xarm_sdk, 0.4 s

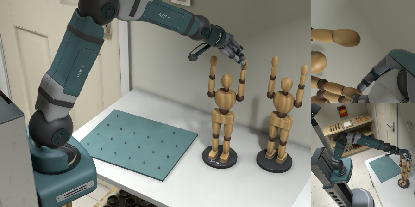R 727 -37 411, 49 -53 -69, 74 68 0, 1, tips 16 36 124, 16 60 125, 6 44 66. Camera -395 -1052 1194, 51 67 -54, 80 -60 0
arm.set_servo_cartesian([727.2, -37.4, 411.3, -180.0, 46.5, 132.6])
arm.set_gripper_position(10)
arm.move_thumb(15.6, 35.9, 124.5)
arm.move_index(15.5, 60.5, 125.1)
arm.move_middle(6.5, 43.6, 66.4)

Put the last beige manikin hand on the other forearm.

arm.set_servo_cartesian([726.3, -37.4, 409.5, -180.0, 56.1, 136.8])
arm.set_gripper_position(0)
arm.move_thumb(15.8, 39.8, 123.4)
arm.move_index(16.5, 54.6, 124.1)
arm.move_middle(6.4, 43.7, 66.4)
